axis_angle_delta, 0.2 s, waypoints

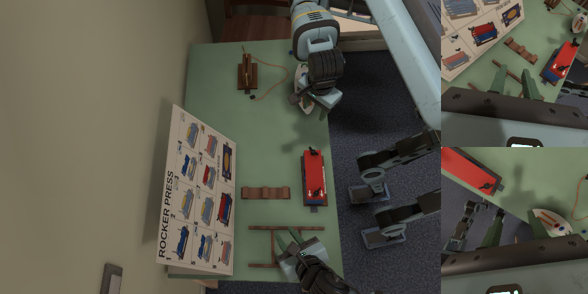R 381 -139 186, 1 0 -100, 58 -81 0, 49. L 538 191 142, 24 -75 -61, -95 -30 0, 29. Base. Camera 617 366 1093, 5 -44 -90, -98 14 -12

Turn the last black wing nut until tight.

right position: -0.1 -0.4 0.1; rotation: -0.65 0.53 -0.55 0.3
left position: -0.1 0.0 0.0
base: 0.0 -0.1 0.0
